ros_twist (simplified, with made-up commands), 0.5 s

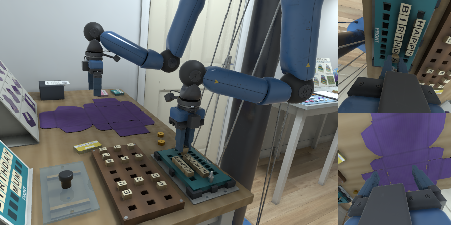R 476 -283 111, 0 0 -100, 0 -100 0, 94. L 295 137 38, 0 0 -100, 100 2 0, 19. Base. Camera 663 676 369, -47 -82 -33, -88 46 9

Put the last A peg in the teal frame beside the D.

right_twist: {linear: {x: 0.000, y: 0.000, z: 0.000}, angular: {x: 0.00, y: 0.00, z: 0.00}}
right_gripper: {position: 0.094}
left_twist: {linear: {x: -0.001, y: -0.001, z: -0.035}, angular: {x: 0.00, y: 0.00, z: 0.00}}
left_gripper: {position: 0.000}
cmd_vel: {linear: {x: 0.000, y: 0.000}, angular: {z: 0.000}}
